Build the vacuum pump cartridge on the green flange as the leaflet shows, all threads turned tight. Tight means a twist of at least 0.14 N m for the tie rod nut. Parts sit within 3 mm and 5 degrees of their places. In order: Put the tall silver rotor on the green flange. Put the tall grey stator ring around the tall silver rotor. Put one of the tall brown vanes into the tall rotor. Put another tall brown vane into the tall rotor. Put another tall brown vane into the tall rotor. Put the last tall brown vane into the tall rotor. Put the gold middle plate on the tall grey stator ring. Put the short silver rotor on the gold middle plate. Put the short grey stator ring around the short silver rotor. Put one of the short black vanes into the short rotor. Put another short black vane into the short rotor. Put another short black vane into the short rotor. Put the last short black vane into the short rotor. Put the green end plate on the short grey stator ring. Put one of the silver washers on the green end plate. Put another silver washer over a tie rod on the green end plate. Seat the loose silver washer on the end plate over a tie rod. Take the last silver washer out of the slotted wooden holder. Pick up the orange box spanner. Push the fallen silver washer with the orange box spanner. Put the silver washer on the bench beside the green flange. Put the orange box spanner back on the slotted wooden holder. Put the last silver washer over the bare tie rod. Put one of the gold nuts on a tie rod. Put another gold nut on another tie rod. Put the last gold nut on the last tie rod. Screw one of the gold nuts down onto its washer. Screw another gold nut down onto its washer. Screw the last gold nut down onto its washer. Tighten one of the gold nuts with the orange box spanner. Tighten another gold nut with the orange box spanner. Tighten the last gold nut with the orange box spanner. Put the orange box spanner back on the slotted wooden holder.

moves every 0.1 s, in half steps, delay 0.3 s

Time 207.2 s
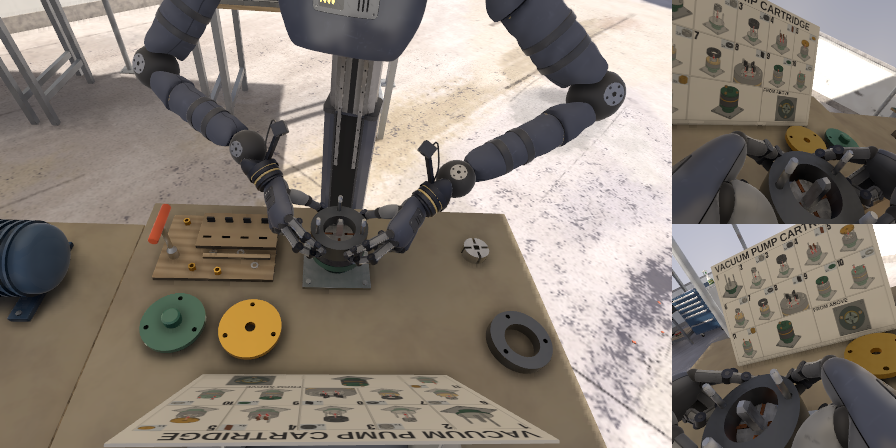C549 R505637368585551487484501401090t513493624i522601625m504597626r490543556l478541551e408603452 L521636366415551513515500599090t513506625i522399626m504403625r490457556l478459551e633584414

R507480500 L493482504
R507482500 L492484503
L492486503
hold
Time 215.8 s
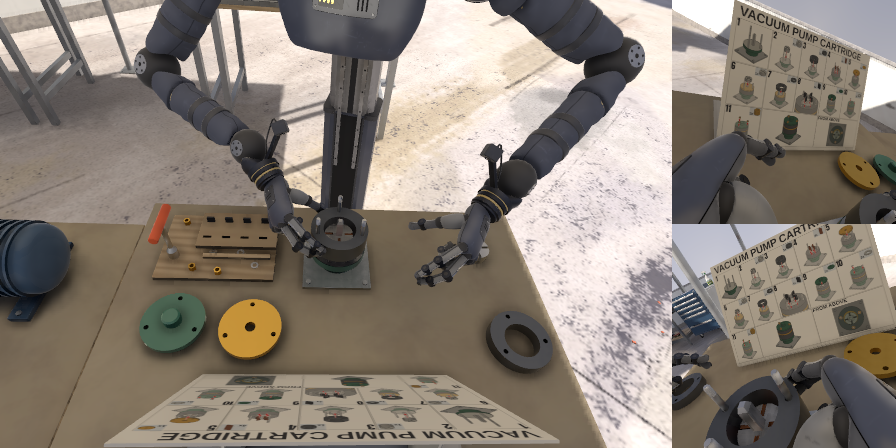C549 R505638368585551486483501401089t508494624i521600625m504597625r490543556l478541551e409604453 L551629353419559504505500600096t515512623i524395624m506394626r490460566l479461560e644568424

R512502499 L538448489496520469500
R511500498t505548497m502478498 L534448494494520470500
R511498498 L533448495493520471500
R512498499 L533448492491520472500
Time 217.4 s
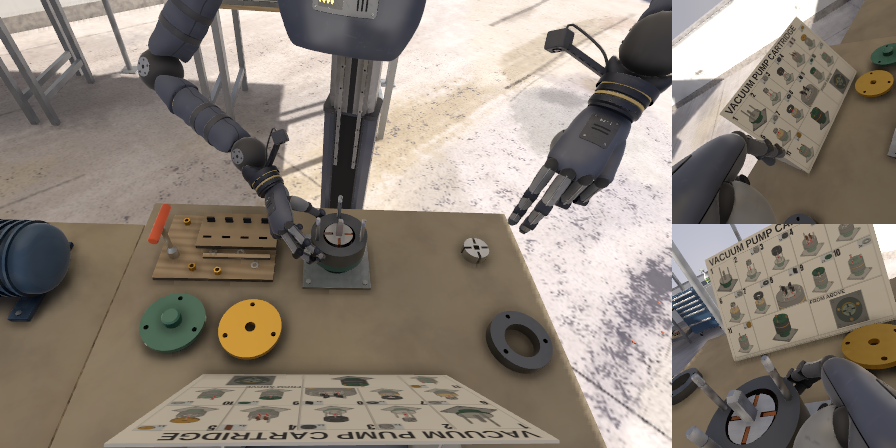C549 R505642368585551487483502401089t509495624i522600625m504597626r490543556l478541551e411604453 L581587346497600502560500580096t515512623i524395624m506394626r490460566l479461560e647519423

Rt500548497 L506498501
hold
hold
hold
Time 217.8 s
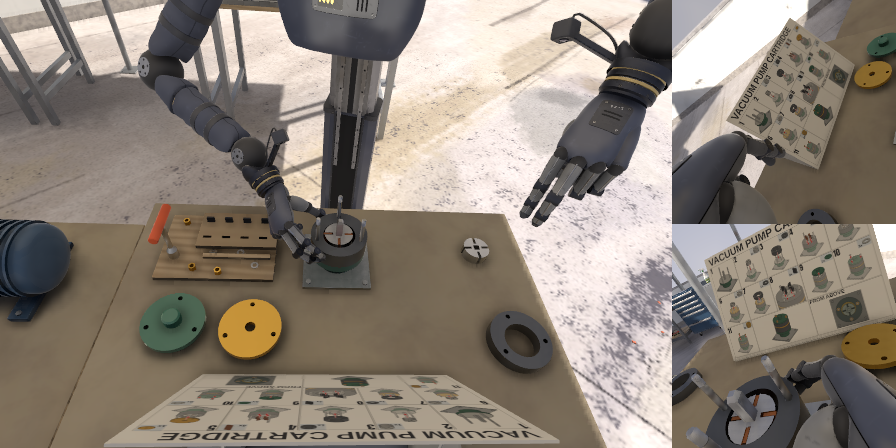C549 R505642368585551487483503401089t509495624i522600625m504597626r490543556l478541551e411604453 L583585346500600500562500578096t515512623i524395624m506394626r490460566l479461560e646516424

hold
hold
L504502499
Rt499548497m502478498
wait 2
R507496500t499529501i501485502m501487499
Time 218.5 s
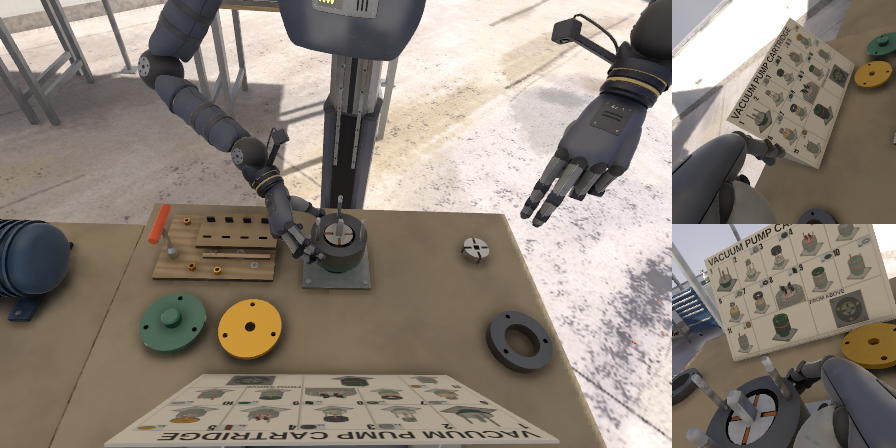C549 R505642368585551487483503401089t508495624i522600625m505597626r490543556l478541551e411604453 L583586346500600500562500578096t515512623i524395624m506394626r490460566l479461560e647516424

R504498502t500505501i500498501m500498500
R499498503t500499500i500501500m500501500
R492498503t500498500i500502500m500502500
R481494503t500497500i500502500m500503501
R471488503t501496499i500504499m500506500r500499501l500499501
R471480500500498507500t503497500i501502500m501506500r500500503l501498503
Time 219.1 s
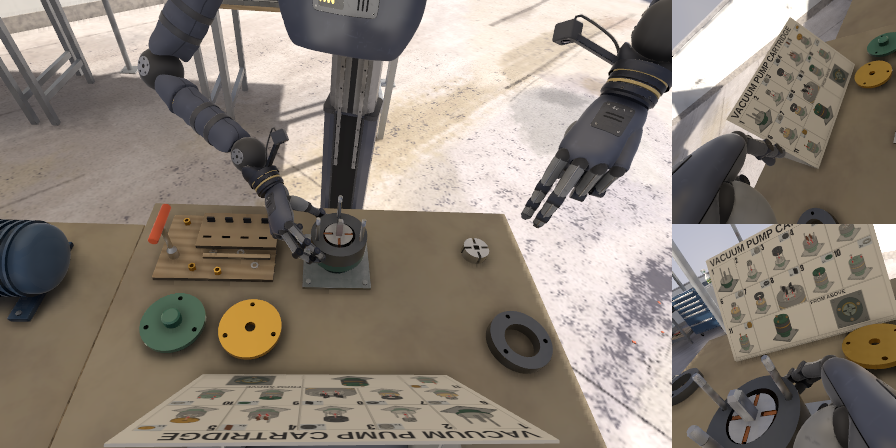C549 R505642369586550487484501401093t509493623i522602625m504599625r490543556l478541551e410604453 L583586346500600500562500578096t515512623i524395624m506394626r490460566l479461560e647516424

R476472497501498516500t505498500r500499504l501498505e463462470
R484462491502496525500i502501500m502501500r500498507e462452451
R491454487504494531500t503499500e470450438
R495450486505492535500i501500500m501500500r500499505l500500502
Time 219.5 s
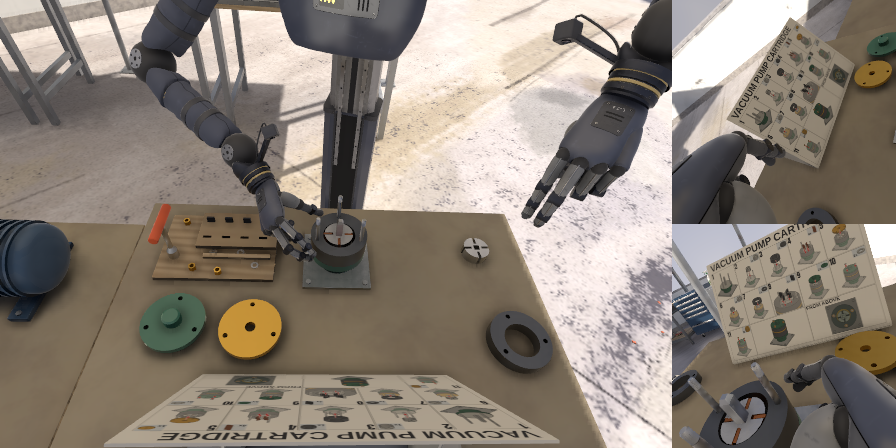C549 R499639369584553488485500401096t511489623i522605624m505606626r490542558l478540553e403598451 L583586346500600500562500578096t515512623i524395624m506394626r490460566l479461560e647516424

R494450487505494535500r500500502
R495454489504494531500t501500500r500500502l500500502
R496462491504494527500
R497472492502496521500l501500502
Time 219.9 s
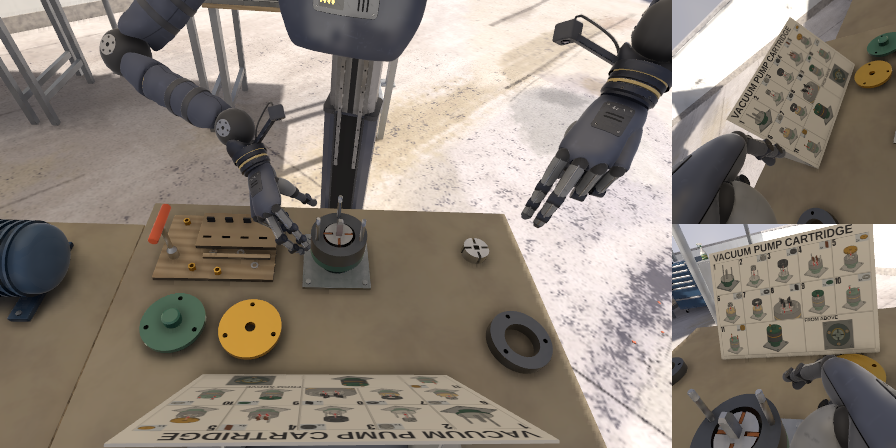C549 R496628366567574493490500401096t514488623i524605625m506606626r490540565l478539557e399588438 L583586346500600500562500578096t515512623i524395624m506394626r490460566l479461560e647516424

R498478494501496516500
hold
R500496500
hold
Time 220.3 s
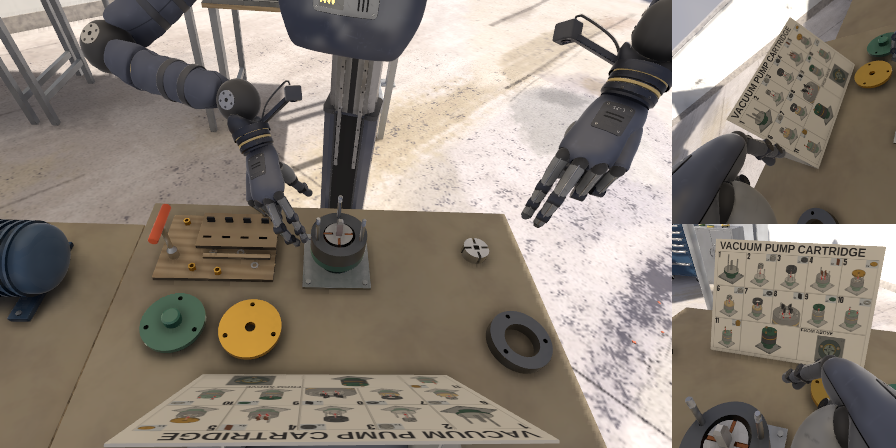C549 R495622365555584496493500400096t515488623i524604625m506606626r490540566l479539559e399582429 L583586346500600500562500578096t515512623i524395624m506394626r490460566l479461560e647516424

hold
Rt500499500i500503499
Rt500493497i499510495m500505497r500499504l500500501
Rt497485492i498518490m499513492r498509528l500500515
Rt501480487i498521485m498518488r495545547l497520540
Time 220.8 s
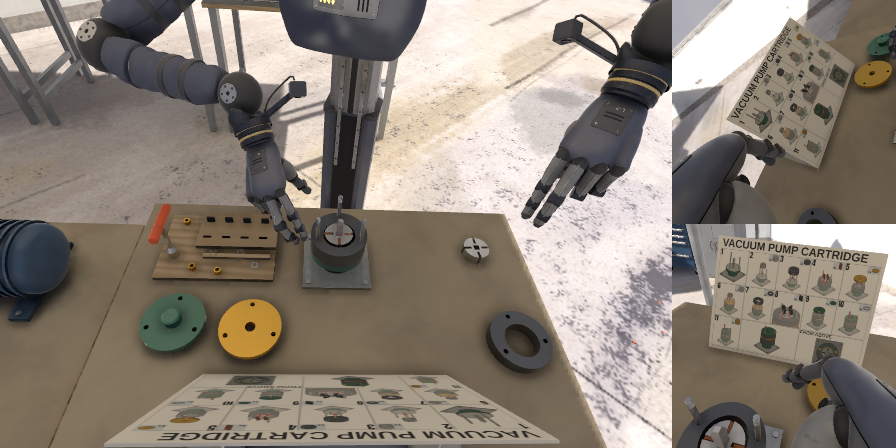C549 R495621365553585497493500400096t515488623i524605625m506606626r490540566l479539559e399582429 L583586346500600500562500578096t515512623i524395624m506394626r490460566l479461560e647516424

Rt501483487i498517487m498518487r493579535l492562539
Ri499510490r499579508l490583507
Rm499506495r502541494l493563484
Rt497499498m500502497r503519491l499525484
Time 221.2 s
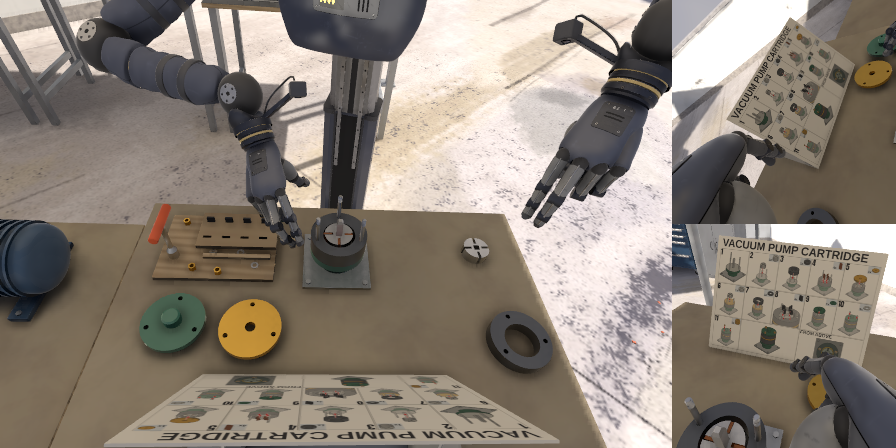C549 R495621365553585497493500400096t515467611i521625612m505624614r484582615l476560602e399582429 L583586346500600500562500578096t515512623i524395624m506394626r490460566l479461560e647516424

Rt498500499i500500499l500507492
R496504493499500503500t500504504i500493505m500495504r501498503l502497503
R489510481501502509500m500496504r501495504
R482518464502502513500t501504504m500496504r501494504e509486474
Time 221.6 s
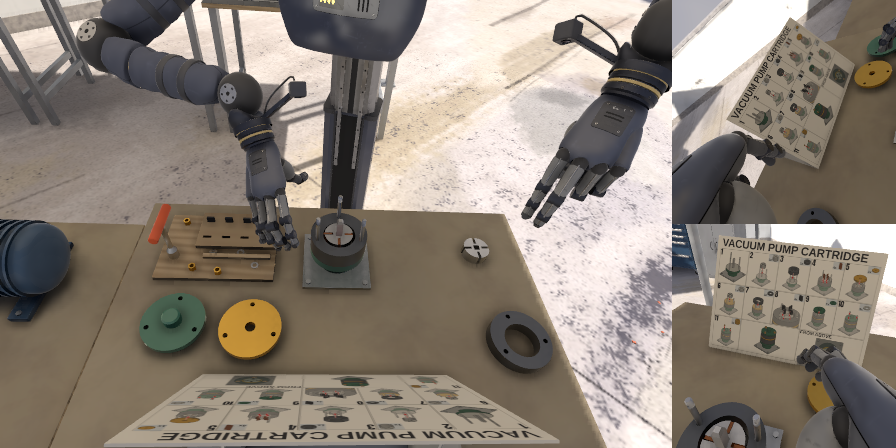C549 R495622364553585497493500400096t514464607i521629608m504630608r487630605l470622587e399582429 L583586346500600500562500578096t515512623i524395624m506394626r490460566l479461560e647516424

R476524451502500518500t501504504i500497503m500496504r500497502
R471528440502502521500t500503502i500501500m499500500
R467534433502502525500t500506503i500496502m500498500
R464538425503502529500t500501500i500499501m500498501
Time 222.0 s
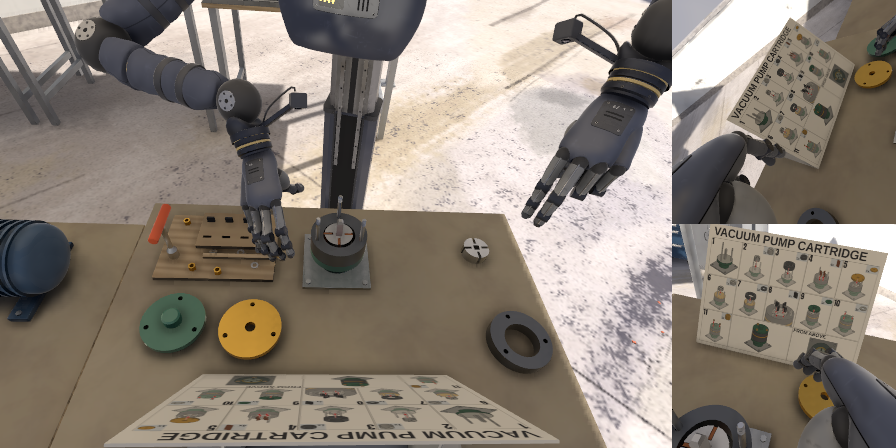C549 R490626356543590497493501400096t515470613i521623613m504624614r487623611l471617592e401579424 L583586346500600500562500578096t515512623i524395624m506394626r490460566l479461560e647516424

R461540420503502529500t500504502i500496502e535484448
R463542424504504531500t500510505i500493503m500496502
R467544433504504531500t500499499i500501499m500500501
R477546448504502527500m500501500
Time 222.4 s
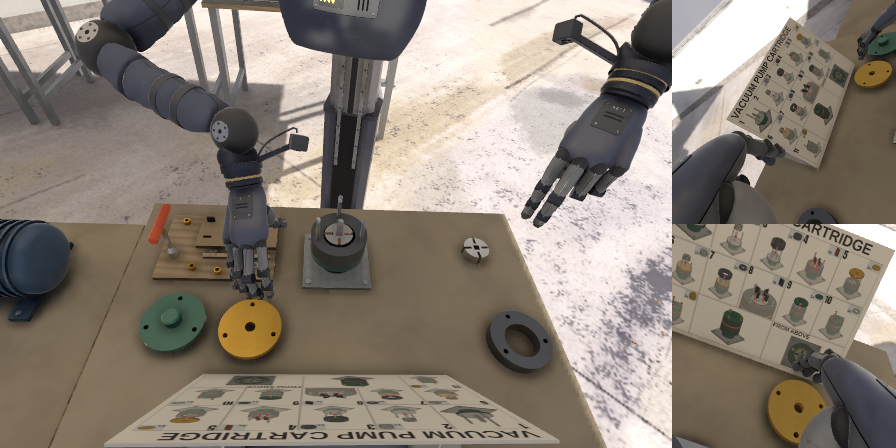C549 R481635339523597500491502400096t515474615i521620615m504622615r487622611l471617592e407577414 L583586346500600500562500578096t515512623i524395624m506394626r490460566l479461560e647516424

R484548465502502521500
R491542480501502516500
R496534491501500512500 L498500501
R499522498500500507500
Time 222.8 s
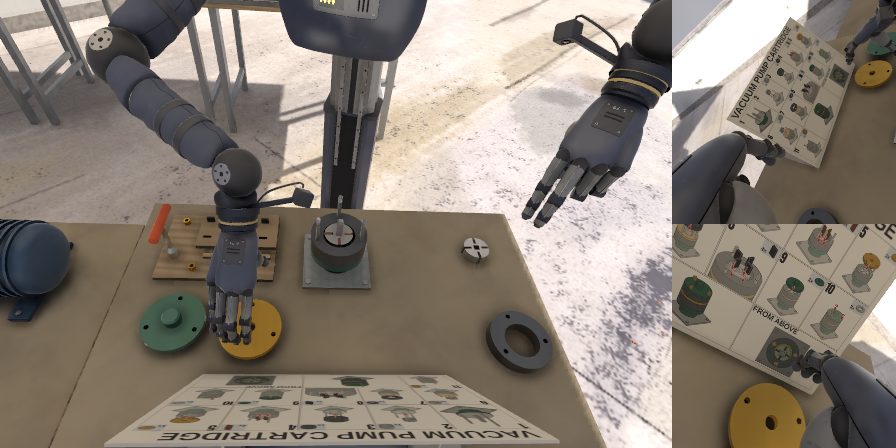C549 R476645329506600502489503401096t514473614i521621614m504622615r487622611l471617592e417577406 L583586345500600500562500578096t515512623i524395624m506394626r490460566l479461560e647516424

hold
hold
hold
R500500500
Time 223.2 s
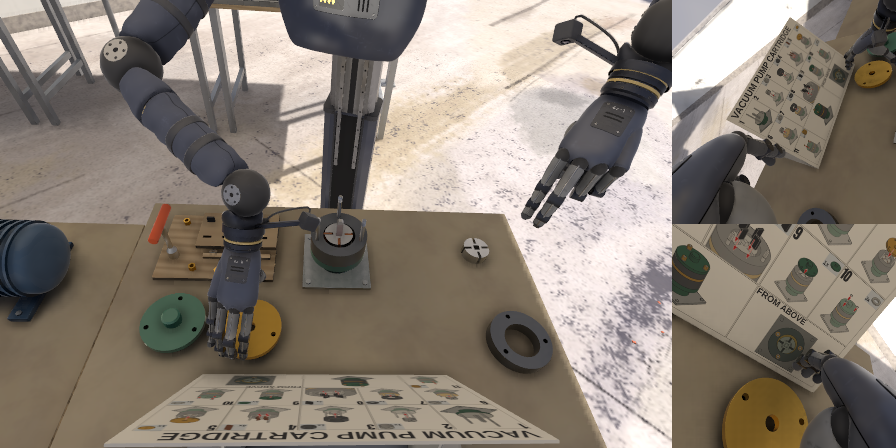C549 R475650328500600503488503401096t514474614i521622614m504622615r487622611l471617592e421579405 L583586346500600500562500578096t515512623i524395624m506394626r490460566l479461560e647516424

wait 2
R503514501
R504528502e512508499
R503536501e513510498
R500534500
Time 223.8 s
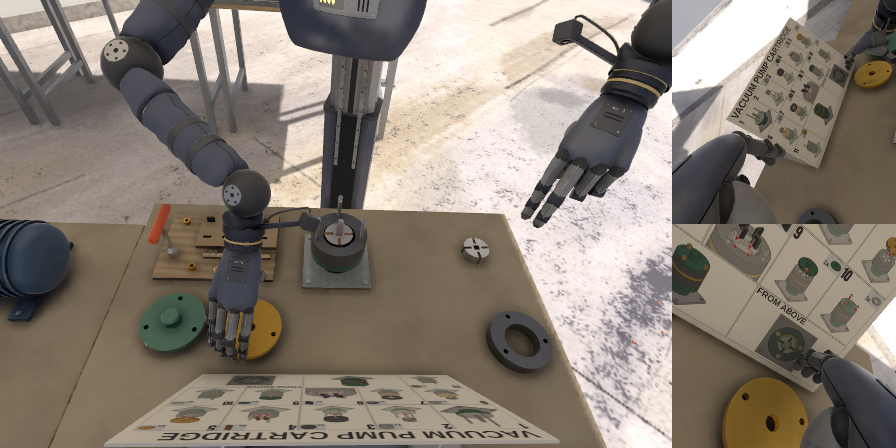C549 R476651328500600503488503401096t514474614i521622614m504622615r487622611l471617592e421580405 L583586346500600500562500578096t515512623i524395624m506394626r490460566l479461560e647516424

R500532500
R500522500
R498512501
hold
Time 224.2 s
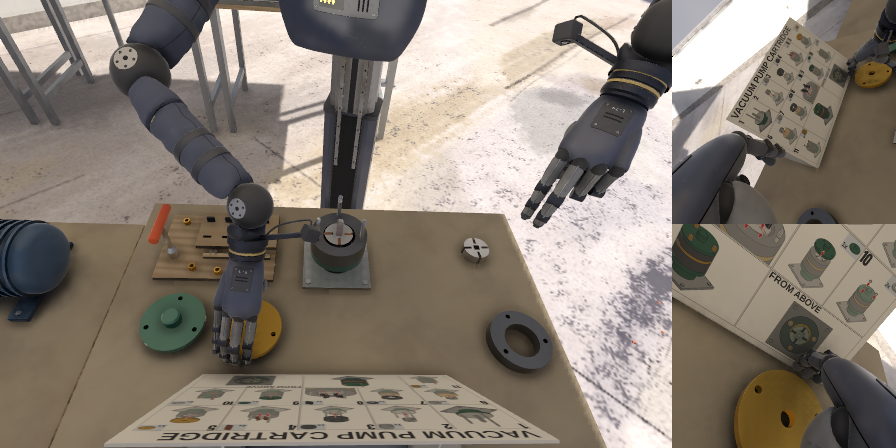C549 R476659328500600503488503401096t514474614i521622614m504622615r487622611l471617592e424582405 L583586346500600500562500578096t515512623i524395624m506394626r490460566l479461560e647516424

R500500500
hold
Rt501502502i500497503m500496503r500497503l501495504
Rt501505503i500496503m500495503r500496503l501495505
Ri500495504m500495504r500495504l500495504
Rt500503502i500494504m500495504r500495504l499492506
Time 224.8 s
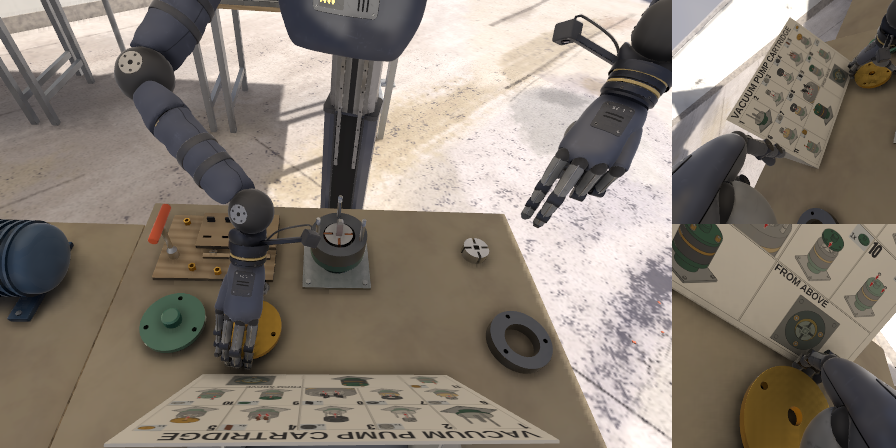C549 R476660328500600503488503401096t514473614i521621614m504622616r487622612l472616594e424583405 L583586346500600500562500578096t515512623i524395624m506394626r490460566l479461560e647516424

Ri501500500m500501500r500495503l500496503
Rt500501500i500500499r500494503l500496503
Rt500502501i500501499m500501498r500494503l500495503
Rt500503502m500500499r501500500l500495503
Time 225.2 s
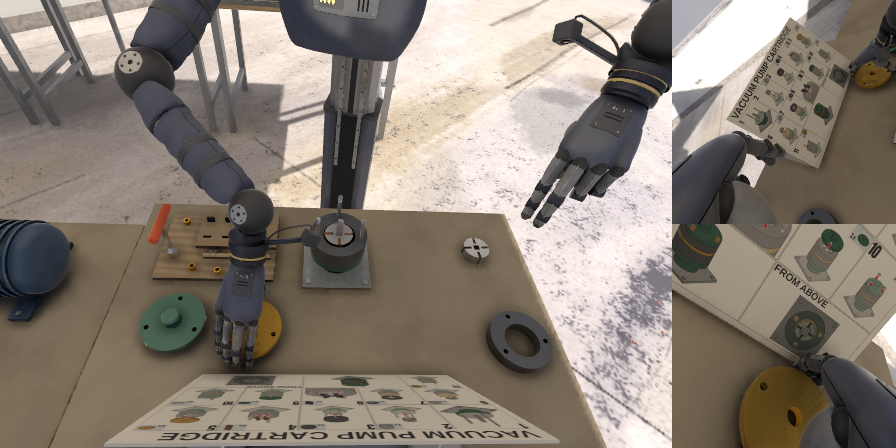C549 R476660328500600503488503401096t515479618i521618617m504617620r487615617l472607601e424583405 L583586345500600500562500578096t515512623i524395624m506394626r490460566l479461560e647516424

Rt500503502r500501500
hold
Rt500504503
Rr500499500
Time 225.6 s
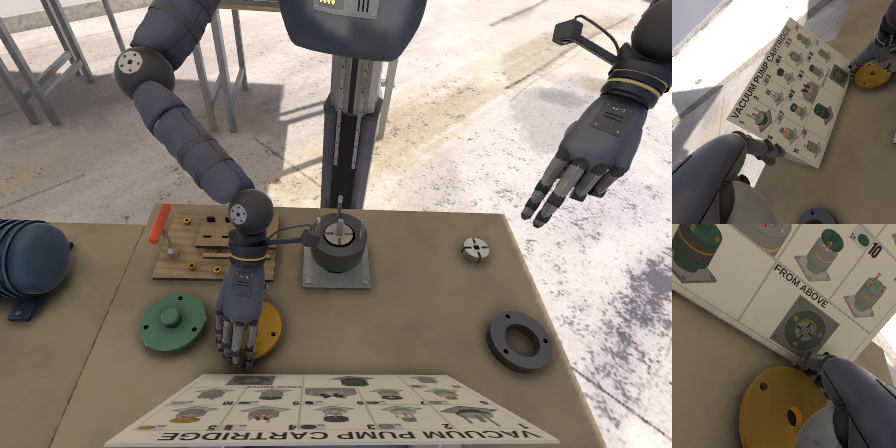C549 R476660328500600503488503401096t515481619i521619616m504619618r487614618l472602603e424583405 L583586346500600500562500578096t515512623i524395624m506394626r490460566l479461560e647516424

Rt500505502l500503498
Rt500508503
Rt500506502
Rl500502499
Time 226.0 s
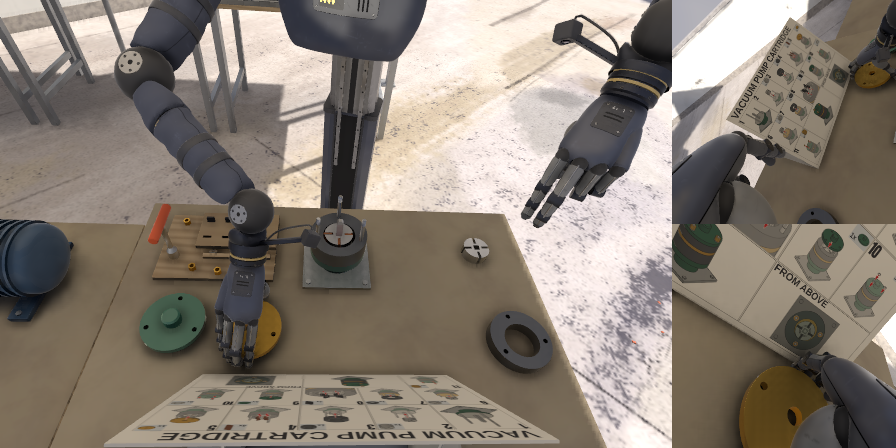C549 R476660328500600503488503401096t515485622i521619616m504619618r487615617l472603603e424583405 L583586346500600500562500578096t515512623i524395624m506394626r490460566l479461560e647516424

Rt500503501l500502499
Rt500501500
hold
Rt501516503i500492503m500496501r501497501l500504497
Rt501533503i499484506m500492502r501495502
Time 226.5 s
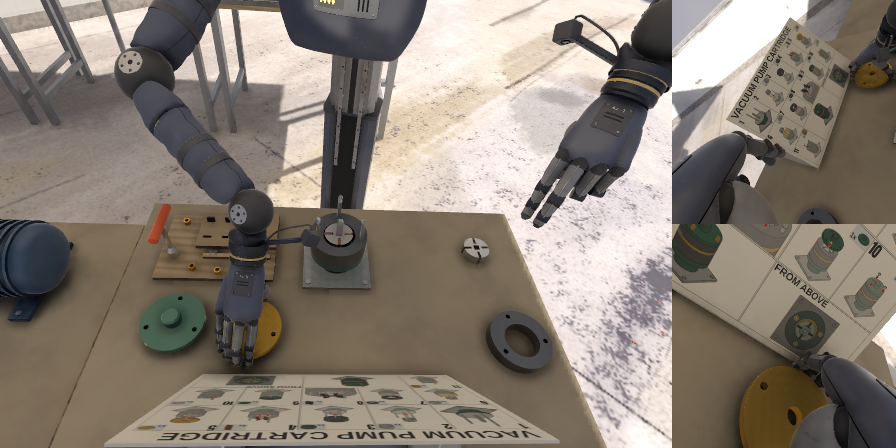C549 R476660328500600503488503401096t515492624i521619616m504619618r487615617l472607601e424583405 L583586346500600500562500578096t515512623i524395624m506394626r490460566l479461560e647516424

Rt502546500i499478507m500488503r501493502
hold
Rm500488503r501492503
Rt500541500
Rt500541499m501487503
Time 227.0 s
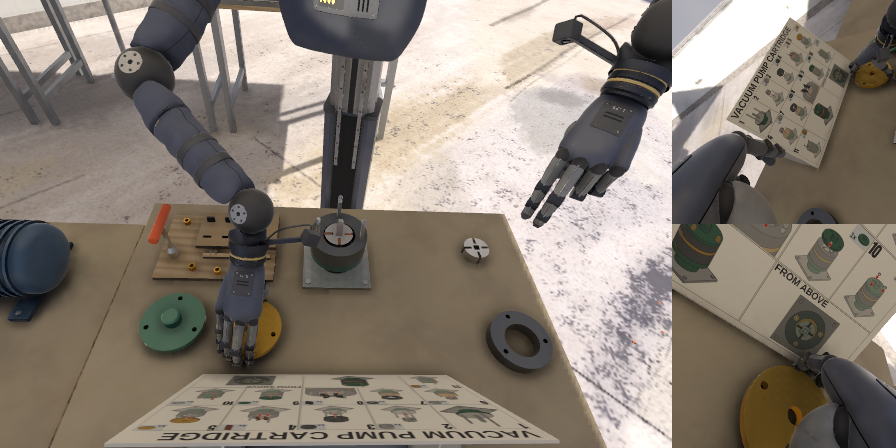C549 R476660328500600503488503401096t516498625i522617617m504618618r487615617l472609599e424583405 L583586346500600500562500578096t515512623i524395624m506394626r490460566l479461560e647516424

hold
hold
R500498500t499540499r502491503l500501499
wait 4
Rt498540499
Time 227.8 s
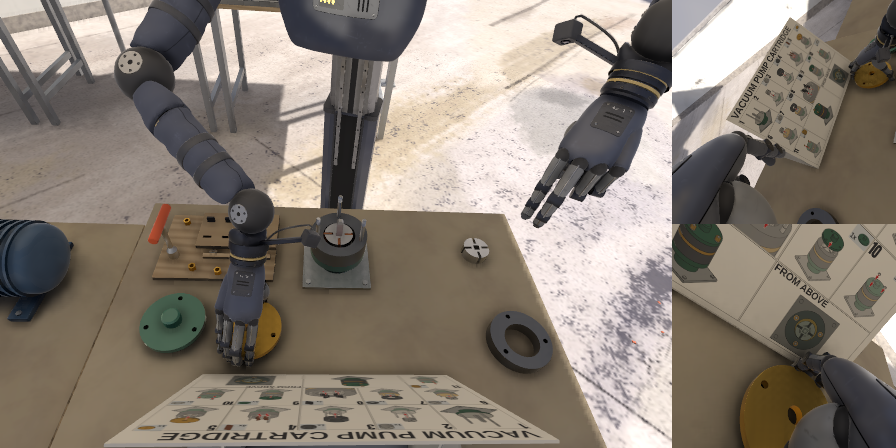C549 R476660328500600503488503401096t516499625i522617617m504618618r487614618l473608600e424583405 L583586346500600500562500578096t515512623i524395624m506394626r490460566l479461560e647516424

hold
hold
hold
R500496500
hold
hold
hold
Rt497540499m502487503
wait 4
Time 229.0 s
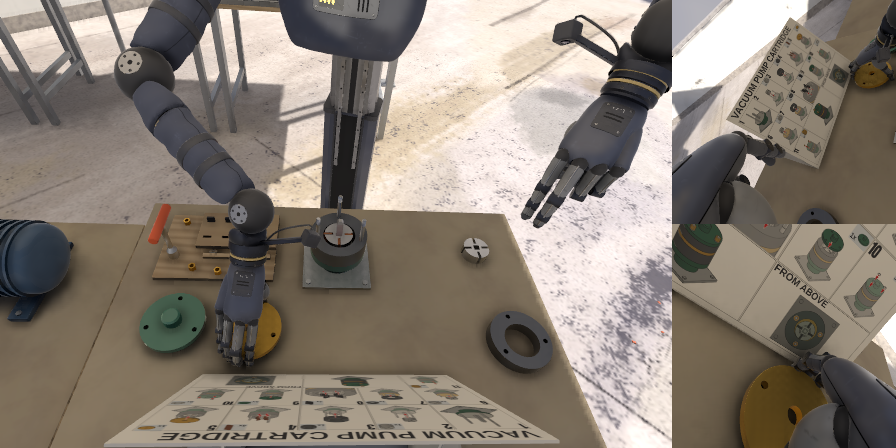C549 R476660328500600503488503401096t515499625i522617617m504618618r487614618l472608600e424583405 L583586345500600500562500578096t515512623i524395624m506394626r490460566l479461560e647516424

hold
R500494500
R500492500
R500490500
R500490500
R501488502
R501488502t500540499i497479506m500487503
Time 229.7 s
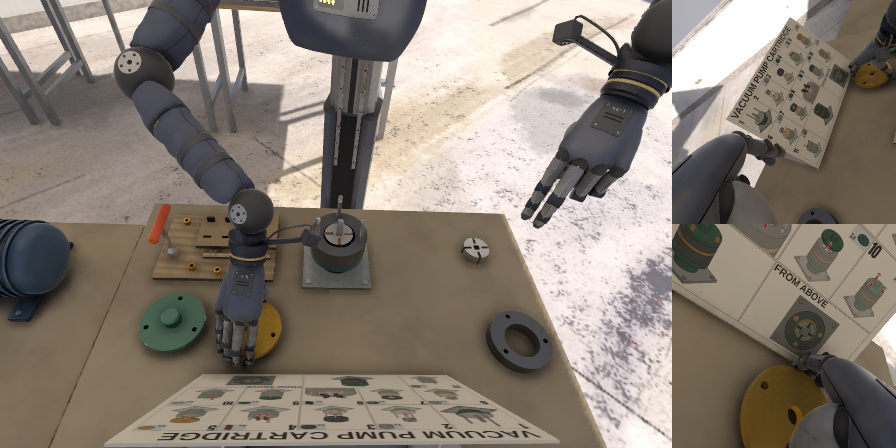C549 R476660328500600503488503401096t514499625i522616617m505618618r487615618l472608600e424583405 L583586345500600500562500578096t515512623i524395624m506394626r490460566l479461560e647516424

R500488500
R500486500
R501486502
R501480502
